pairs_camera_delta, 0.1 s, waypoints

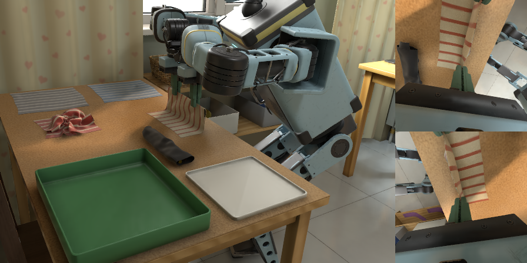R -74 -139 1361, -4 92 39, -85 17 -49, 2. L -8 -92 1260, -4 92 39, 85 -17 50, 2. Base. Camera 506, 5 -92 -40

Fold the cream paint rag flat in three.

R: position x=+5 y=+5 z=+5 rotation rx=+0.5 ry=+0.4 rz=+0.3 grip=-2 | L: position x=+5 y=+5 z=+6 grip=-1 | base forward=+0 left=+0 turn_left=+0.0
